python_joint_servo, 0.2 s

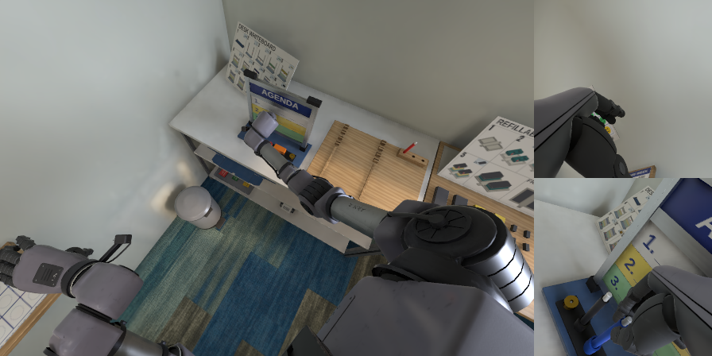R joints 28 9 61 -22 -59 50, 622 -428 121, 5 -4 -100, 70 -71 6, 4, tips 15 37 124, 21 57 125, 5 56 125, -12 43 56, -28 40 51. L joints 9 4 132 149 66 -149, 560 273 397, 65 28 -71, -56 -45 -69, 96, tips 15 12 123, 26 -105 124, 5 -106 125, -16 -106 122, -40 -102 103. Torso joints 579. Base. Camera 202 -41 869, 29 -28 -92, -70 -71 0
right.servo_j([0.486, 0.153, 1.059, -0.380, -1.038, 0.867])
right.gripper.move(0.004)
right.move_thumb(0.015, 0.037, 0.124)
right.move_index(0.021, 0.057, 0.125)
right.move_middle(0.005, 0.056, 0.125)
right.move_ring(-0.012, 0.043, 0.056)
right.move_little(-0.028, 0.040, 0.051)
left.servo_j([0.153, 0.077, 2.300, 2.597, 1.156, -2.602])
left.gripper.move(0.096)
left.move_thumb(0.015, 0.012, 0.123)
left.move_index(0.026, -0.105, 0.124)
left.move_middle(0.005, -0.106, 0.125)
left.move_ring(-0.016, -0.106, 0.122)
left.move_little(-0.040, -0.102, 0.103)
torso.move(0.579)
base.move(0.000, 0.000, 0.000)

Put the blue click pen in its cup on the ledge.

right.servo_j([0.486, 0.151, 1.045, -0.385, -1.024, 0.875])
right.gripper.move(0.000)
right.move_thumb(0.017, 0.052, 0.119)
right.move_index(0.020, 0.048, 0.122)
right.move_middle(0.005, 0.050, 0.122)
right.move_little(-0.027, 0.040, 0.051)
